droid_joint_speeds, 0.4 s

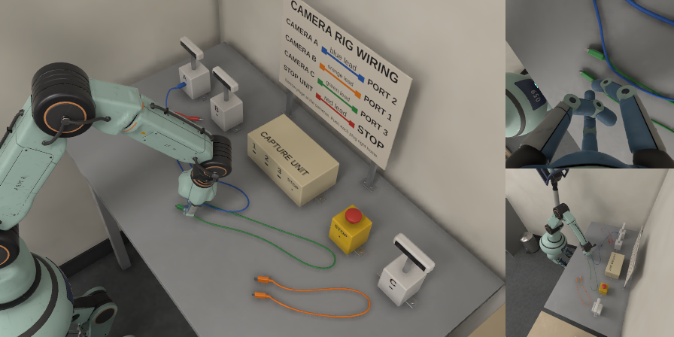R joints 18 23 106 22 61 31, 388 -64 893, -18 34 -92, 42 -82 -39, 19, tips 0 28 103, 10 6 146, -10 6 147. Torso joints 218. Base. Camera 54 -809 2010, 37 51 -77, 81 -59 0

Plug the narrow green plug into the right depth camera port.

[-0.05, 0.09, 0.01, -0.01, -0.09, -0.08, 0.87, 0.000, 0.000, -0.002, 0.000, 0.000, 0.000, 0.000, 0.000, 0.000, 0.000, 0.000, 0.000, 0.000]
